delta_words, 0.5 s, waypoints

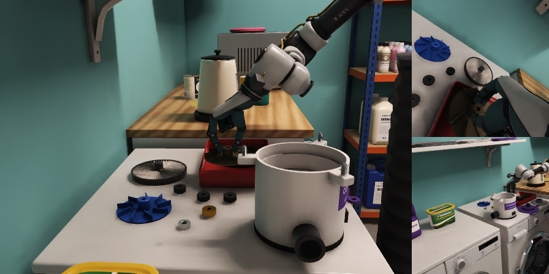R 44 270 831, 0 100 0, -96 0 28, 19, tips 15 28 124, 24 61 126, 6 63 125, -10 43 55, -22 42 50. Base. Camera 354, -1 28 96, 100 3 0

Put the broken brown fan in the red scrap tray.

R down 7 near 1 tipaway 0 close 15t501509498i499496498m500495499r500500500l501499500 B500500500
